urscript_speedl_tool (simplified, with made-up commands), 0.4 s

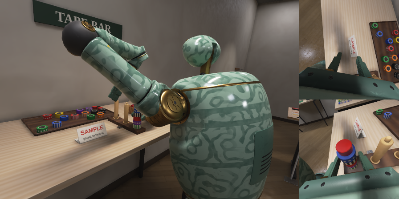R -36 265 766, -53 58 -62, -76 0 65, 56. L -143 154 669, -43 87 -25, -49 1 87, 46. Base. Camera 345, 2 22 97, 100 -8 0

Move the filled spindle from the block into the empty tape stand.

right: speedl(in_tool([0.001, 0.001, 0.003, 0.00, 0.00, 0.00]), a=5)
right: rq_move(176)
left: speedl(in_tool([0.000, 0.000, 0.000, 0.00, 0.00, 0.00]), a=5)
left: rq_move(149)
set_base([0.000, 0.000, 0.000])
